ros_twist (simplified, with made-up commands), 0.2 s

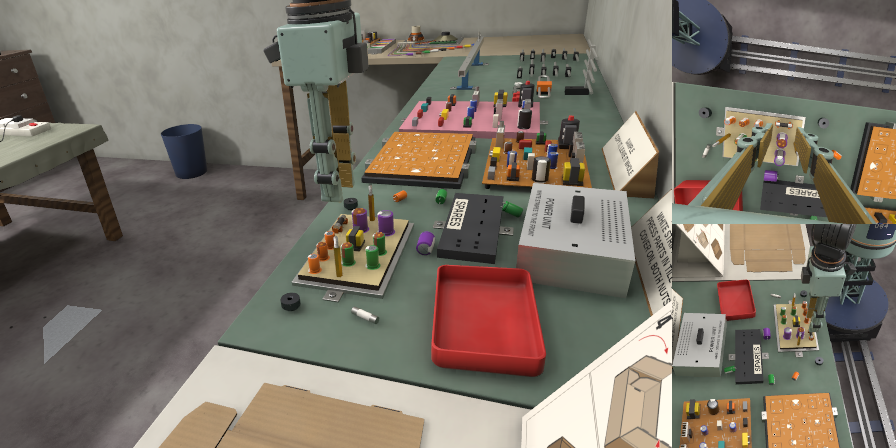R 671 -405 104, 0 -2 -100, 100 -3 0, 45. Camera -7 -659 417, 82 32 -48, 32 -94 -9

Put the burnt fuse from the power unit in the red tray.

twist: {linear: {x: 0.002, y: 0.007, z: -0.136}, angular: {x: -0.01, y: 0.02, z: 0.06}}
gripper: {position: 0.045}
